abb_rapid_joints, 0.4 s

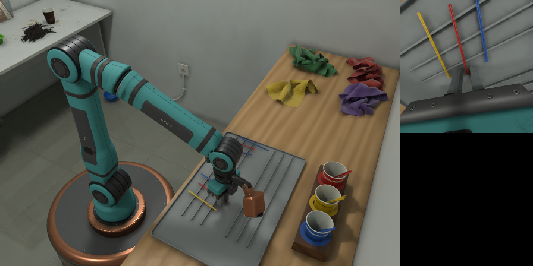R joints -27 -6 121 0 65 18, 508 226 19, 0 0 -100, -15 99 0, 19. Camera 1030 -277 977, -59 46 -67, 61 79 0
MoveAbsJ [-26.8,-6.0,121.1,0.0,64.6,18.1], vmax, fine, tool0;
g_MoveTo 18.7;

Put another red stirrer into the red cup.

MoveAbsJ [-26.8,-6.1,120.7,0.0,65.2,18.1], vmax, fine, tool0;
g_MoveTo 6.7;
